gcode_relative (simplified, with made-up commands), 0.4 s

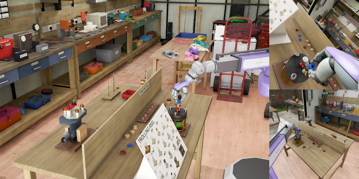R 615 471 193, 1 0 -100, 90 44 1, 18, tips 15 31 121, 23 64 122, 6 64 122, -9 31 75, -18 32 67. Base. Camera 279 2129 907, 33 -87 -36, -93 -36 0

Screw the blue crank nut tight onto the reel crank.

G91 G1 X-0.8 Y0.0 Z-1.3 A-0.3 B0.3 C-44.0 S2.8
M100 (ring) 0.0 -1.1 -3.8
M100 (little) 0.2 -1.0 -3.7
